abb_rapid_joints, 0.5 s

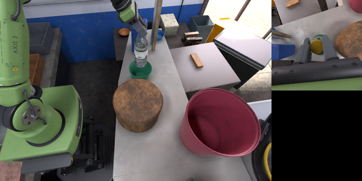R joints -62 32 -19 85 23 41 -145, 447 300 350, 55 -7 -83, -11 -99 1, 30. Torso joints 275. Camera 338 -219 750, 8 50 -86, 99 -15 0
MoveAbsJ [-61.6,31.6,-18.7,85.0,23.2,41.5,-145.2], vmax, fine, tool0;
g_MoveTo 30.3;
Set_torso [275.5];

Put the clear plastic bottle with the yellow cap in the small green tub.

MoveAbsJ [-58.6,41.8,-14.4,95.7,19.4,22.2,-135.3], vmax, fine, tool0;
g_MoveTo 0.0;
